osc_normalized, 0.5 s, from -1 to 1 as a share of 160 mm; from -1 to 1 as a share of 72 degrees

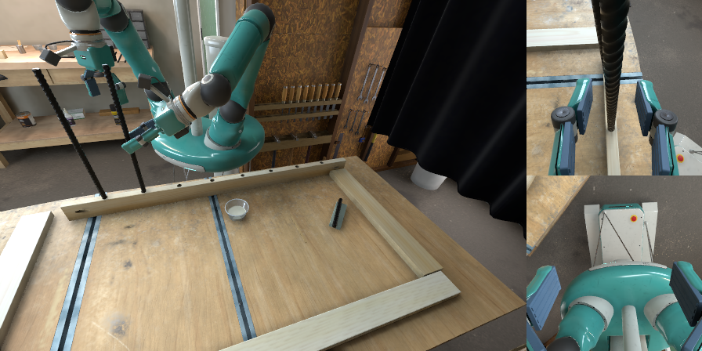R 437 38 254, 0 0 -100, 0 -100 0, 96. L 514 196 212, 55 -67 -50, -77 -64 0, 40. Camera 830 672 514, -72 -30 -62, -43 90 6

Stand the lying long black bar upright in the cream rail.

[0.000, 0.000, 0.000, 0.000, 0.000, 0.000, -1.00, -0.140, 0.169, 0.087, 0.000, 0.000, 0.000, 0.16]
